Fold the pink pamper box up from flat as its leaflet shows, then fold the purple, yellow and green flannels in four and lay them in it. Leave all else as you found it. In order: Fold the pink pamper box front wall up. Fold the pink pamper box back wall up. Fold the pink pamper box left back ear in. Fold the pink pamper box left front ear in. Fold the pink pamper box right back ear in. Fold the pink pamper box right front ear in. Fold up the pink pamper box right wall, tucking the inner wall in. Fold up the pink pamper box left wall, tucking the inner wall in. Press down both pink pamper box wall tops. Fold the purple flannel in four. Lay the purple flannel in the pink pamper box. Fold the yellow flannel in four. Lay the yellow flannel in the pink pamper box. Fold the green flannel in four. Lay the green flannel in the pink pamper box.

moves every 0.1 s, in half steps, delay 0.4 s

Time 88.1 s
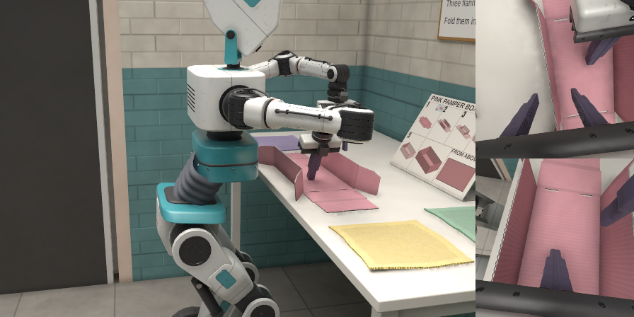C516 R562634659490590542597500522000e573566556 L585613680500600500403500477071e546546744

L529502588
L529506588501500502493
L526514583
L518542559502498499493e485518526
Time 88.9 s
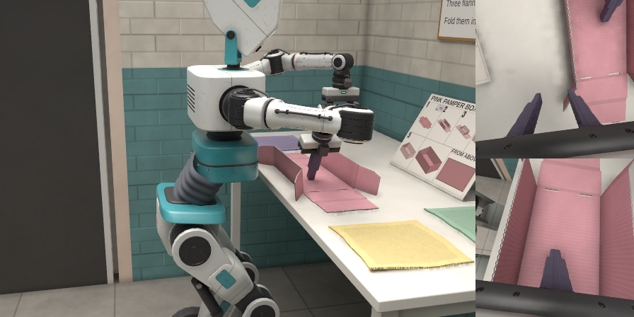C516 R562634659490590542597500522000e573566556 L594609712500600499403500477050e537546758

L502558499
L502534499502500499493
hold
L500500500500500500493
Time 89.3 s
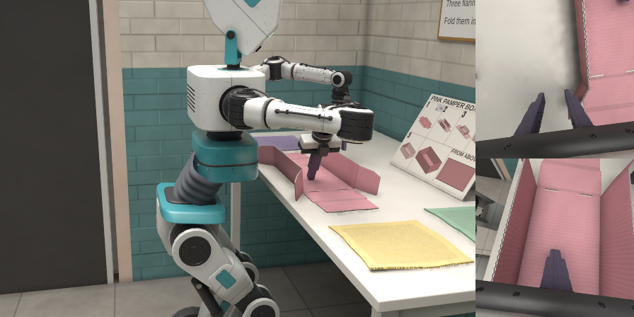C516 R562634659490590542597500522000e573566556 L595627714500600500403500477036e537554761

hold
hold
hold
L487500517
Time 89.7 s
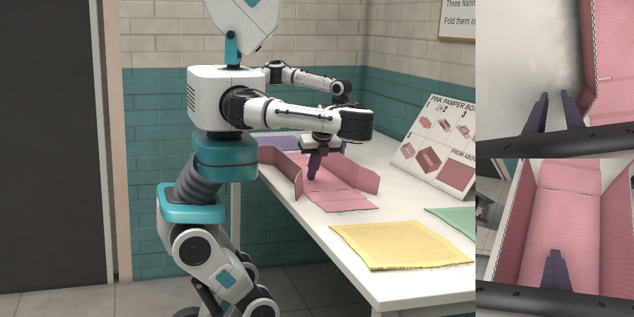C516 R562634659490590542597500522000e573566556 L595631714500600500403500477022e537556761

L471502533500500500508
L455502538
L447500529500500500523e456494542
L450500515e464494532
L456502502499500503528e477496519
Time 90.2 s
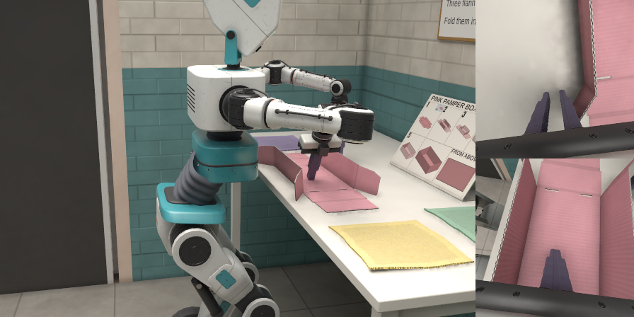C516 R562634659490590542597500522000e573566556 L594631716500600500403500477022e536556762

L468502490
L477502482500500500513
L481500474
L484502463
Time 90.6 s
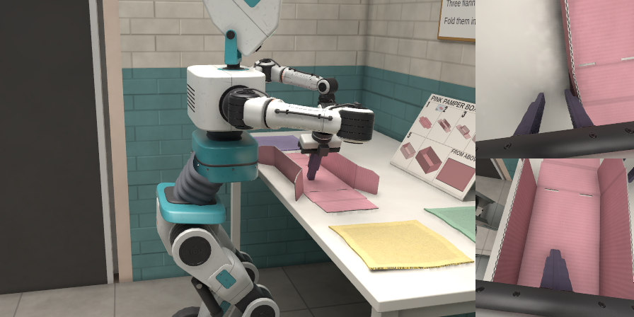C516 R562634659490590542597500522000e573566556 L583631721501600500403501477045e527555771

L487502454
L490502450
L496502453
L503500453500500500495
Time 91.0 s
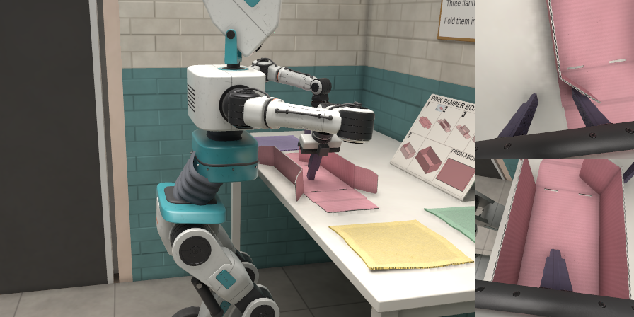C516 R562634659490590541597500523000e573566556 L577631717501600500403501477075e526555771

L510500437e541492456
L511500424e548494444
L507500448500500500495e530496462
L503502479
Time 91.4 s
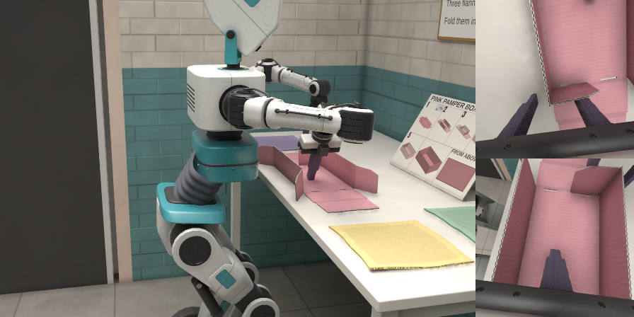C516 R562634659490590542597500523000e573566556 L575631708500600500403500477075e530555768

L502502496498500501495
hold
L501500502500500500495
hold
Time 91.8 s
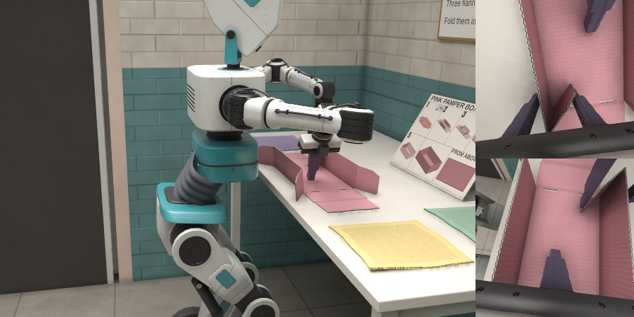C516 R562634659490590542597500523000e573566556 L577631695500600501403500477067e539554758

L501500502500500500495
hold
L503502501500500500495
hold
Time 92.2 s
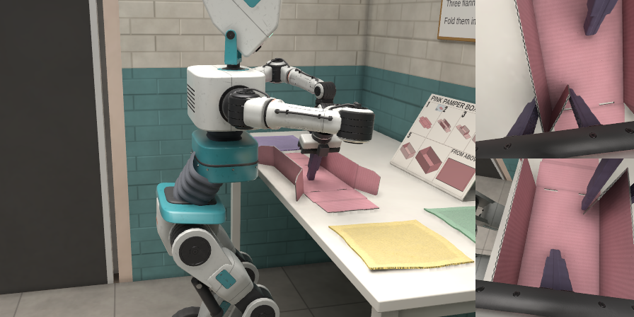C516 R562634659490590542597500523000e573566556 L577631694500600500403500477057e539554758

L501502502500500500495
L501502502500500500528
hold
L500500504
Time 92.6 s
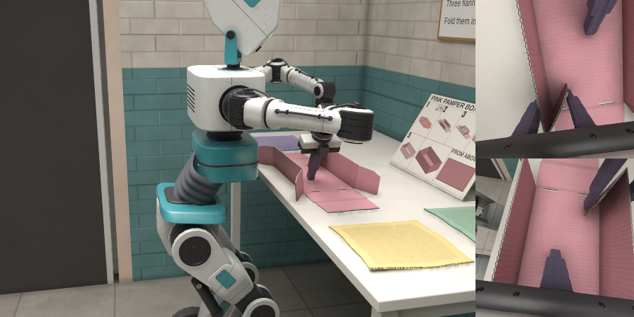C516 R562634659490590542597500523000e573566556 L577631694500600500403500477047e539554758

L496498531
L492492566
L493482571
L496474554
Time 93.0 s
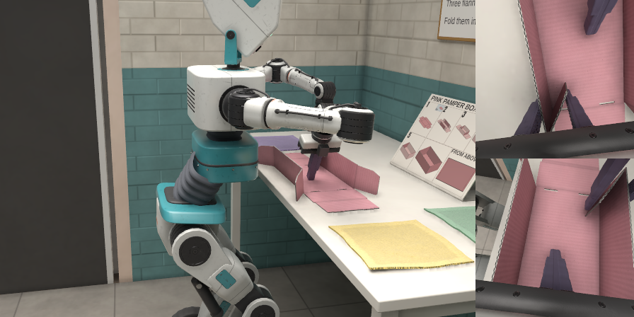C516 R562634659490590542597500523000e573566556 L577631694500600500403500477042e539554758

L501462547
L508450550500500500495e471476521
L509436537e479468511
L506422513
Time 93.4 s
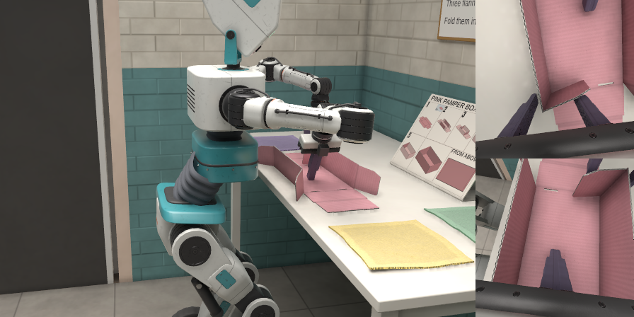C516 R562634659490590541597500522000e573566556 L575628707500600500403500477075e532554766

L501440502
L500478500
hold
hold
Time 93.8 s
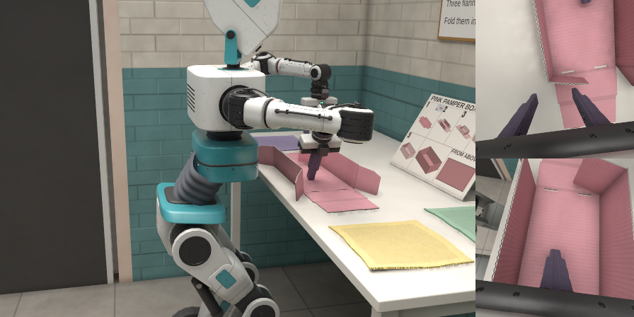C516 R562634659490590541597500522000e573566556 L576615715501600500403500477072e525549771

hold
hold
hold
R506512501 B498500500
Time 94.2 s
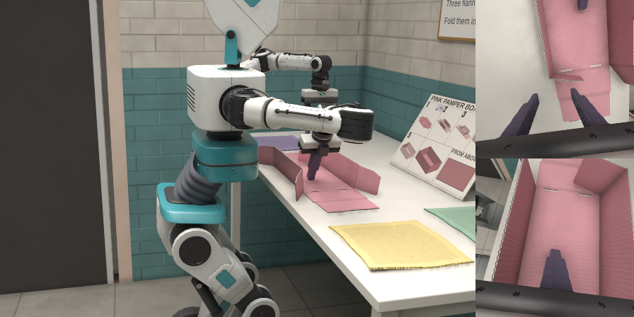C516 R562634659490590542597500522000e573566556 L576610715500600500403500477070e525546770

R511512503 B496500500
R517512504 B493500500
R522512505 B491500500
R525512506 B489500500
R528512506 B488500500
R529512505 B487500500
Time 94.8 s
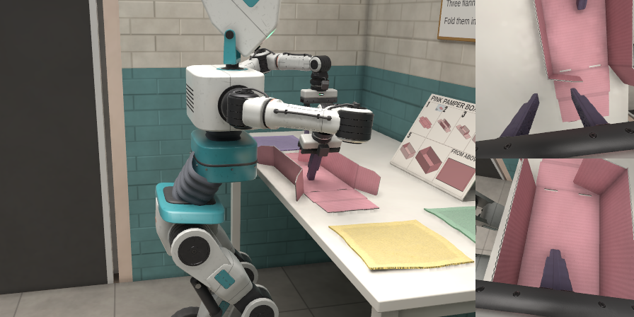C516 R562634659490590542597500523000e573566556 L575610715500600500403500477070e524546770

R530512507e505496508 B486500500
R533512508 B485500500
R533512508 B485500499
R532512506 B485500499
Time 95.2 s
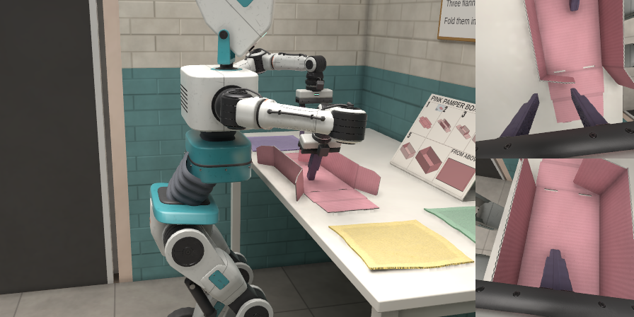C516 R563634659490590542597500523000e569566556 L570610713500600500403500477070e520546769

R529512505 B486500500
R527512505 B488500500
R524512504 B489500500
R521512503 B491500500
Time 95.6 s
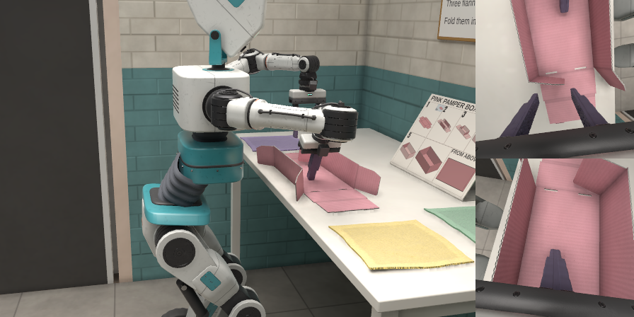C516 R563634659490590542597500522000e562565557 L563610712500600500403500477070e512546767

R515512502 B493500500
R511512503 L503500501 B495500500
R507512500
hold
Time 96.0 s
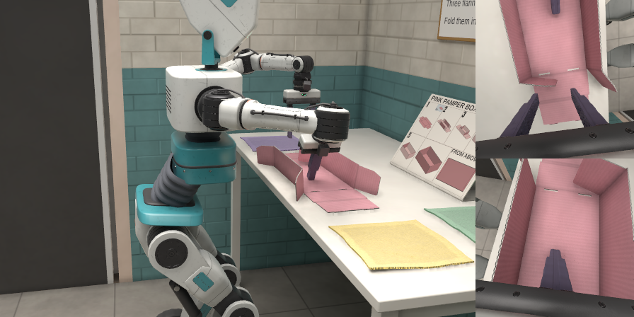C516 R563634659490590542597500522000e558566557 L558610711500600500403500477070e508546766

hold
hold
R500500500500500500500 L497500499500500500495
L480500491
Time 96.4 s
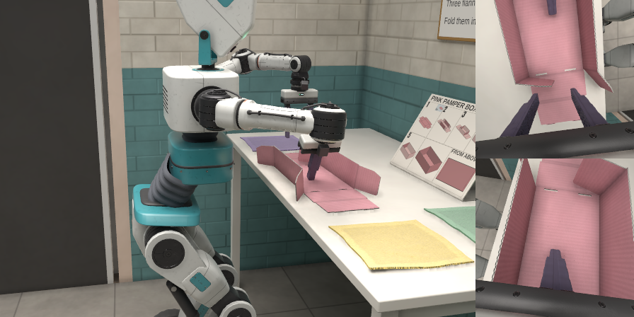C516 R563634659490590542597500522000e557566557 L556610710500600500403500477070e506546765

L459496483
L445494476
L438494473
L430494471499498503495
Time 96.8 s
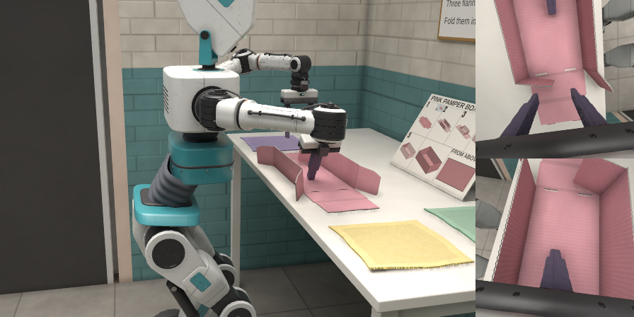C516 R563634659490590542597501522000e557566557 L556610710500600500403500477070e506546766

L426494469e489486505
L422494466498500501495e488482503
L420494467e492482498
L422502466501500502495
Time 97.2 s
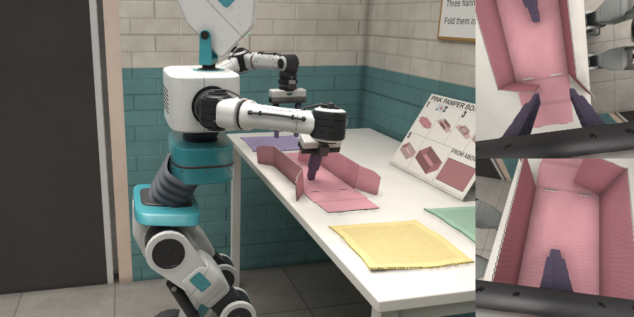C516 R563634659490590542597500522000e557566557 L541608704501600500403501477060e502545768

L428514468
L451542479499500503495
L478566491
L492574498498500501495
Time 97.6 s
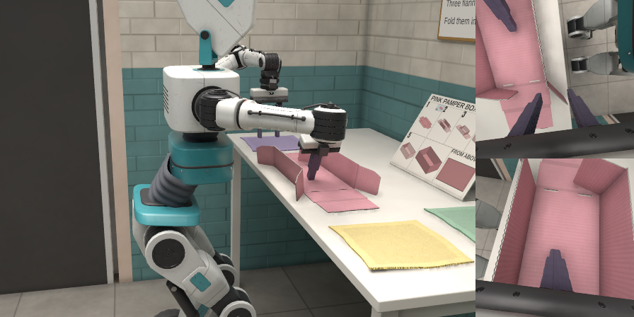C516 R562634659490590542597500522000e557566557 L524608696501600500403501476050e501541767

L497572499e512532500
L499564498500500500495
L500552500
L500530500500500500495
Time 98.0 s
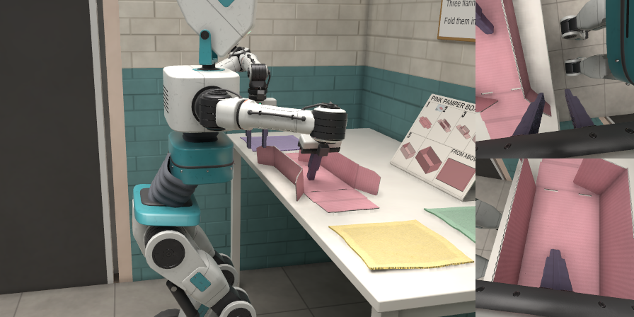C516 R562634659490590542597500522000e557566557 L517618693500600500403500476040e504544766

hold
L500500500500500500495
hold
L503500501499500498495
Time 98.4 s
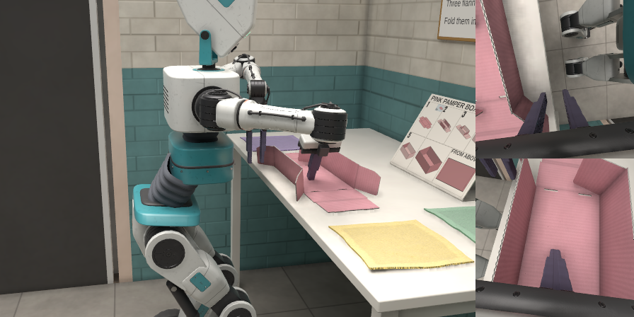C516 R563634659490590542597500522000e557566557 L517631693500600500403500476030e507551766

hold
L500500512
L501500532
L511500552501498502510
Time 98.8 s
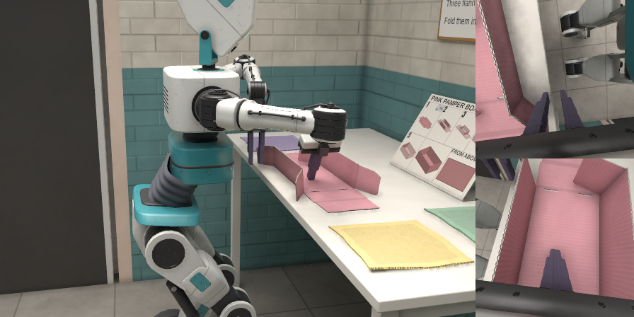C516 R563634659490590542597500522000e557566557 L517631693500600500403500476020e507551766

L527500561
L540500555500500500525
L545500538
L544500517500500500517
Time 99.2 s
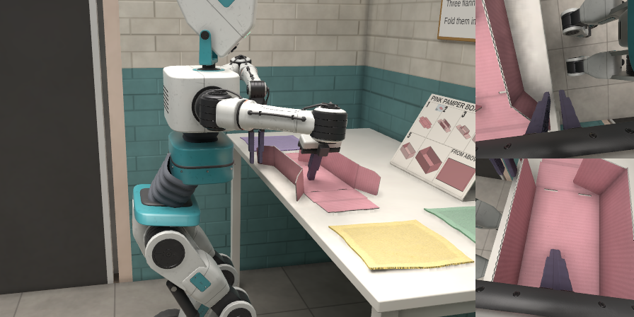C516 R563634659490590542597500522000e557566557 L517631698500600500403500476020e503552769

L537500503
L531500490502500499513
L529500479e534488479
L530500469
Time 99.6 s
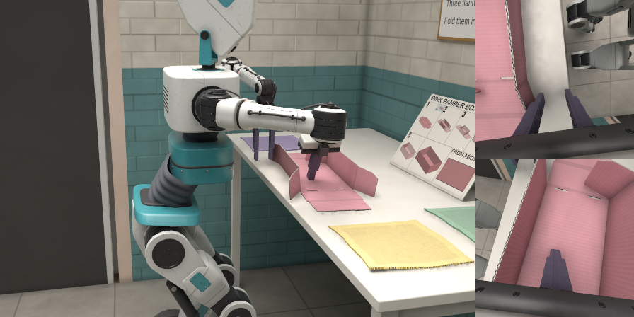C516 R563634659490590542597500522000e557566557 L526631708500600499403500476055e493554775

L531500464
L528500459
L522500460
L521500451499500498495
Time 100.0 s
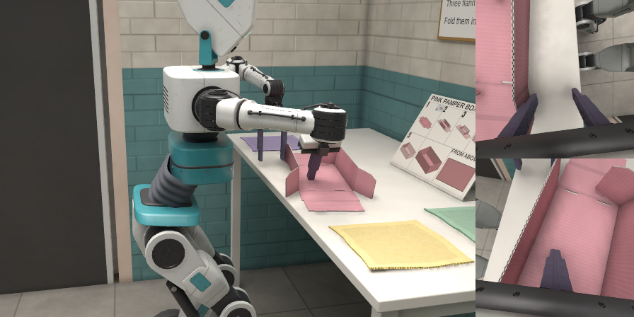C516 R563634659490590542597500522000e557566557 L533631705500600500403500476075e499553772

L528500433
L526500436
L514500465
L504500491500500500495
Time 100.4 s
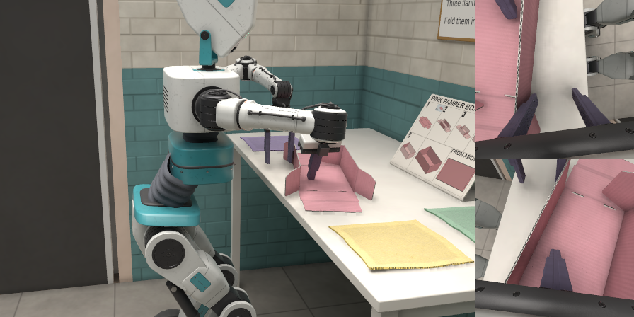C516 R563634659490590542597500522000e557566557 L539631696500600500403500476075e508552765

hold
L500500500498500501495
hold
L499500503499500498495
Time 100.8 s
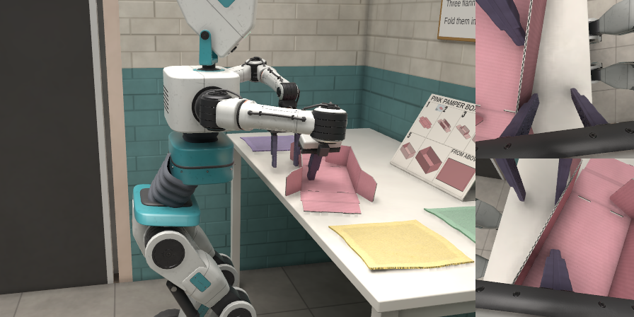C516 R563634659490590542597500522000e557566557 L543631686500600500403500476065e518552756

hold
L500500500500500500495
hold
hold
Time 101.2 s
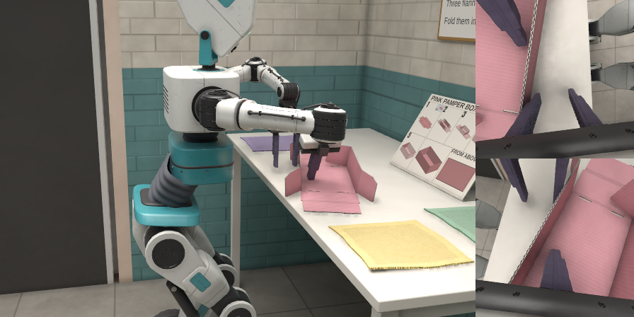C516 R563634659490590542597500522000e557566557 L543631686500600500403500476055e518553756

R506492501500508500500 L496500509500506500495e493490507
R509484504500514500500 L490500518500512500500e487492513
R517484504500516500500 L487498525500512500495
R524488504500518500500 L487498527500512500500
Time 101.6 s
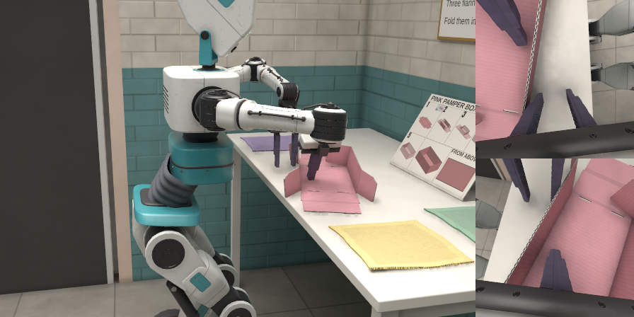C516 R563634659490590542597500522000e557566557 L543631686500600500403500476050e517553756

R531496504500518500500 L490498530500514500495
R534502505500516500500 L491498531500514500500
R533506503500516500500 L495500534500512500495
R530506502500518500500 L499500536501512502500
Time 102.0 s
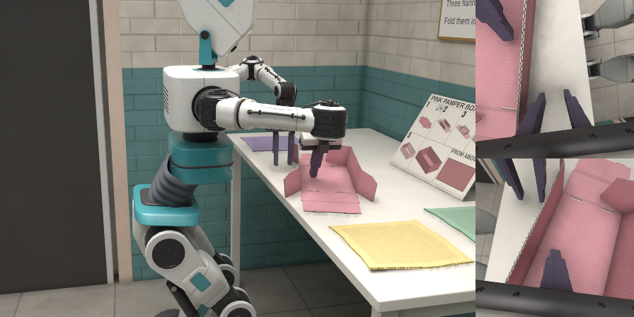C516 R566631660495590543599500510000e557564557 L541631691500600500401500484040e513552760

R528504504499518498500 L502502537501512502495
R523504502499516498500 L505502535500512500500
R513508501 L506502532502514499495
R504514502 L506502529502514499500
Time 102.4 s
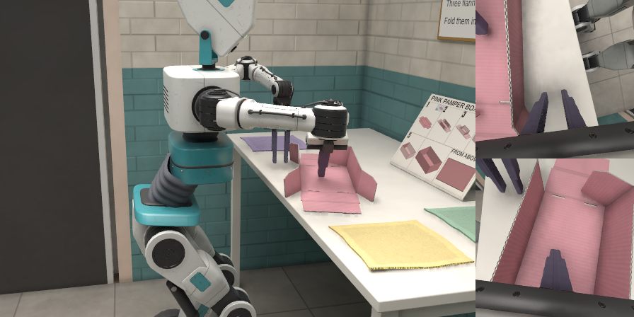C516 R572631661500590543600501499000e557564558 L539631697500600499400500493030e509552765

R501516502500500500500 L507502526500512500500
R501516502 L505502523500510500500
L503500512500506500500
L502500503
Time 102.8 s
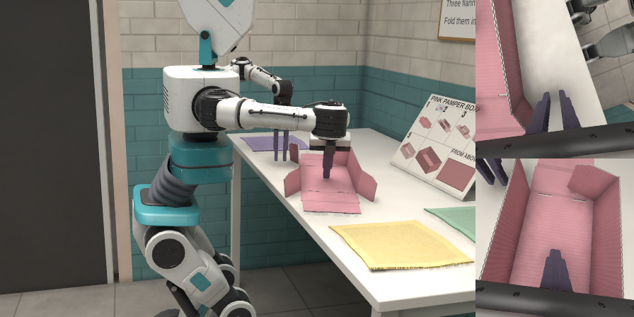C516 R576633661504591542599500490000e558565560 L540631705500600500400500504020e504554769

hold
R500514500
L505500504
L516500518
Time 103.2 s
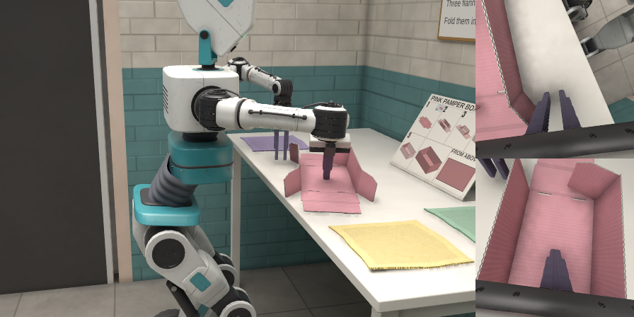C516 R576634661505590542599500490000e558565560 L541631708500600500400500510020e500554771

L530502533500500500510
L543502534e497496502
L550500527500500500525
L548500517
L539502506500500500540
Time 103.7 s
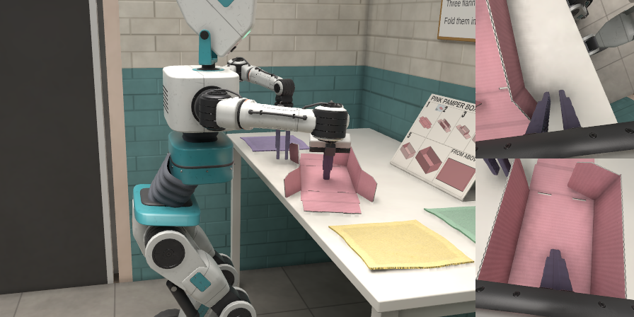C516 R576634661505590542599500490000e558565560 L544631712500600500400500510020e499555772

L532500494500500500523
L528500485502500499515
L523500473
L521500466
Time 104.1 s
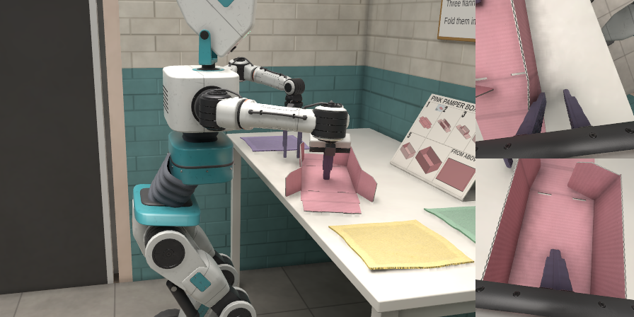C516 R577634662505590542599500490000e558565560 L554631716500600499400500510060e502555770

L518502458
L518502453
L511500453
L503500453498500501495e525494472
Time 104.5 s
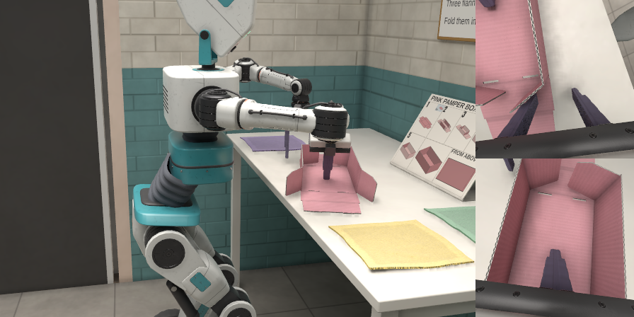C516 R577634662505590542599499490000e558565560 L559631712500600500400500510074e507554767

L504500439e534492460
L507500425500502500500e541494448
L504502446500502500495
L502502480
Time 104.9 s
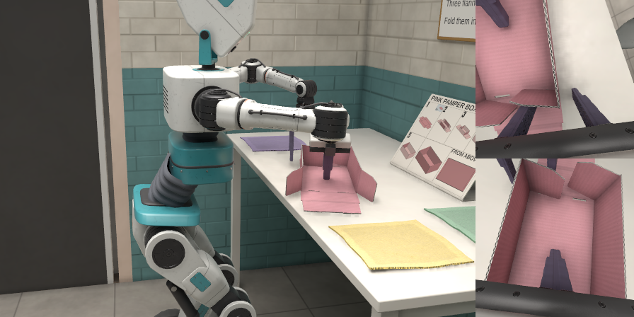C516 R577634662505590542599499490000e558565560 L562631701500600500400500510075e515554759

L501502497500500500495
hold
L501500502500500500495
L501500502
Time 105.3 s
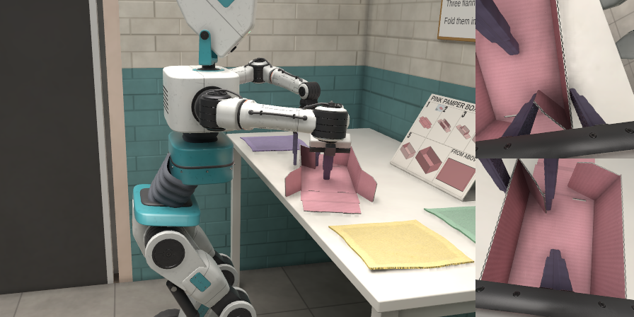C516 R577634662505590543599500490000e558566560 L562631690500600500401500510066e521553752

L501500502500500500495
hold
L501502502500500500497
R499512498
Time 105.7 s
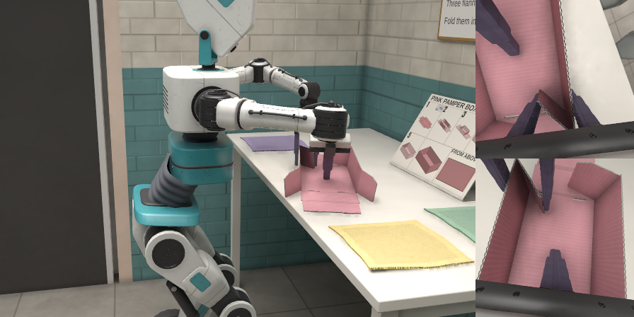C516 R577634662505590542599500490000e558566560 L562631690500600500401500510056e521553751

R499496498e501490502 L500502500498500501497
R501478497e500484500
R501458497e498478497
R501450494
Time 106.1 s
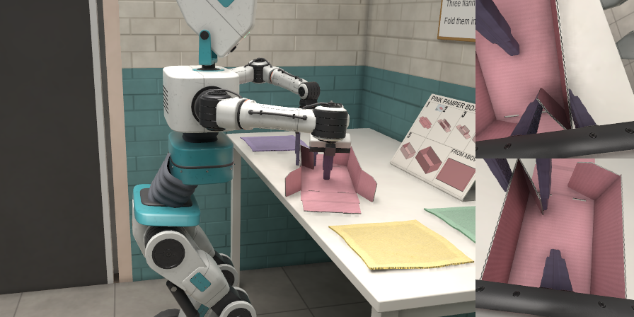C516 R577634662505590542599499490000e558565560 L562631690500600500401500510049e521553751

R503446493498500501500 L494500499500494500500
R503442493496498500500 L490500499500490500500
R506440491493494500500 L487500499500488500503
R511442488488490500500 L483500496500488500500
